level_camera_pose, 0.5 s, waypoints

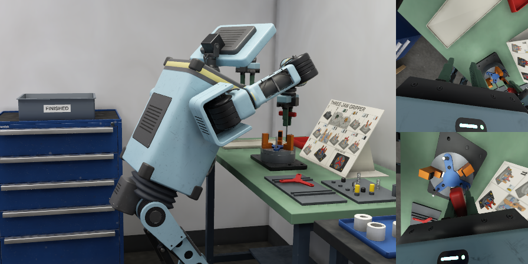R 388 308 2089, 0 100 1, 63 -1 78, 17. L 240 180 2375, 0 100 0, 78 0 -63, 38. Base. Camera 487, 0 17 99, 100 -1 0
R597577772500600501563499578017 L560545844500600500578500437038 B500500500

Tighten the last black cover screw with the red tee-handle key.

R596577772500600500461500592008
